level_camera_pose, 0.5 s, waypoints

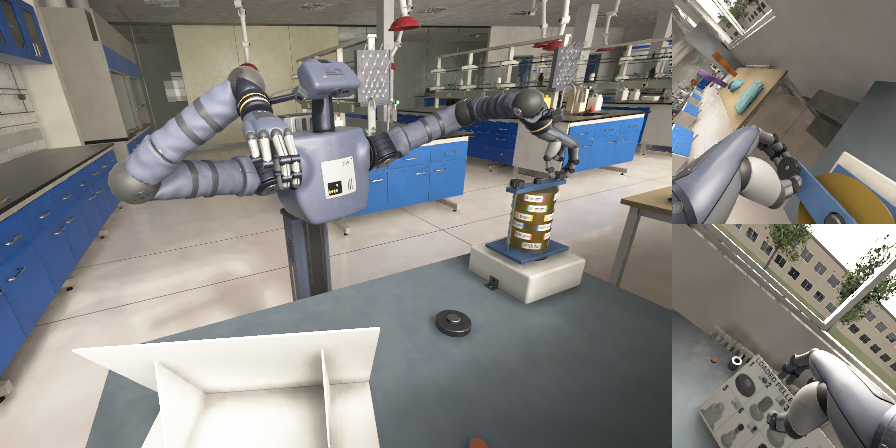R -97 146 573, 11 96 -24, 41 -26 -87, 46, tips 15 16 125, 24 78 126, 6 78 125, -10 40 66, -22 39 60. L 616 255 929, 2 100 0, -100 2 -3, 23, tips 23 -28 124, 22 -68 125, 5 -63 125, -10 -41 57, -22 -41 52. Base. Camera 574, -2 38 93, 100 5 0
R476537393511596476541474413046t500500500i500500500m500500500r500500500l500500500 L654564482502600500400502497023t500500500i500500500m500500500r500500500l500500500 B500500500

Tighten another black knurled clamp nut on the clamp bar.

Rr500501499 L654563481502600500400502498037t499509500i500492500m499490500r500501502l500501502 B500500499
